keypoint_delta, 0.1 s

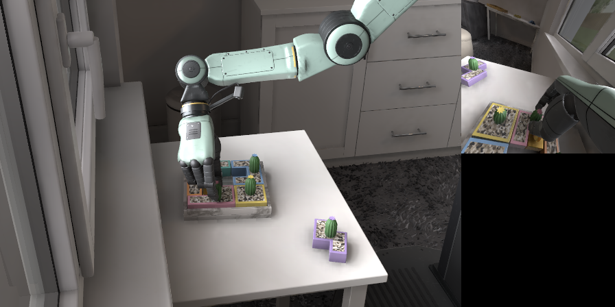R -32 783 1116, 24 97 -5, -17 -1 -99, 16, tips 20 32 148, 20 80 150, 8 54 76, -14 51 68. Base. Camera 851, 0 53 85, 100 0 0

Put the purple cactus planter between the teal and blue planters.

R500500500501500504499500496t500500500i500501500m500499505r500499505 B500500500
